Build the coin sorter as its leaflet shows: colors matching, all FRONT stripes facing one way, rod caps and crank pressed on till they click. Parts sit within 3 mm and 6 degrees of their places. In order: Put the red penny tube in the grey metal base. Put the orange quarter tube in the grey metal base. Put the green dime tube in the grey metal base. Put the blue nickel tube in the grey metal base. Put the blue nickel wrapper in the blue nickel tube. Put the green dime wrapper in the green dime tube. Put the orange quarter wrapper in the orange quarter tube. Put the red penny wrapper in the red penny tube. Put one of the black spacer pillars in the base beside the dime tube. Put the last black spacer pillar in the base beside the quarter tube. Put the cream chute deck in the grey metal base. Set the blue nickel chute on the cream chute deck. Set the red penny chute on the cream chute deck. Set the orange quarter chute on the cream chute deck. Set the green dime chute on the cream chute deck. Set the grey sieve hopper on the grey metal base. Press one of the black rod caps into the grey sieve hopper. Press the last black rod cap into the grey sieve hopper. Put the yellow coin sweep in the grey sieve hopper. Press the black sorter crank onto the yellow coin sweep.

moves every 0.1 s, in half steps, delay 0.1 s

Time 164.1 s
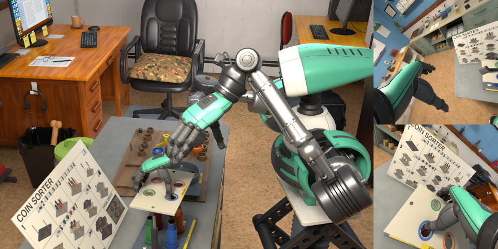C526 R479690521498600492402500522080t516502625i520597625m504596625r487596622l472591609e516644604 L507621467500600500593500537096t515512623i521394624m504394625r487393622l472396602e581631440

R500506500503498497500
R500508500503498497500
R499510498503496497500
R499510498503496497500
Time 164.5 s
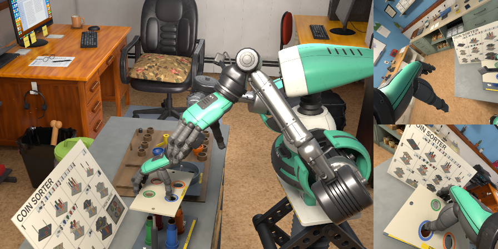C526 R479692520500600494402501520080t516502625i520597625m504596625r487596622l472591609e516645604 L507621467500600500593500537096t515512623i521394624m504394625r487393622l472396602e581631440

R500510500503498497500
R502510499
R502510499
R501510502
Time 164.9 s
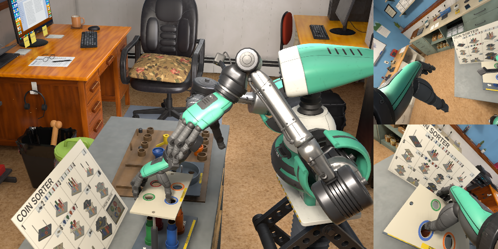C526 R479694520501600496402502519080t516502625i520597625m504596625r487596622l472591608e516646603 L507620467500600500593500537096t515512623i521394624m504394625r487393622l472396602e581631440

R501510502
R500510500
R500508500
R500506500
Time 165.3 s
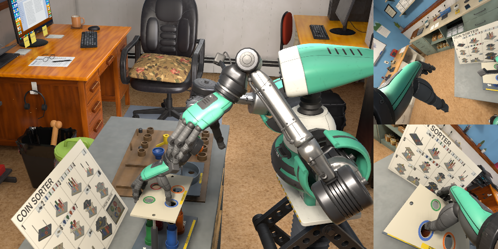C526 R479697520501600496402502519080t516502625i520597625m504596625r487596622l472592608e516647603 L507620467500600500593500537096t515512623i521394624m504394625r487393622l472396602e581631440

R500504500
hold
hold
hold
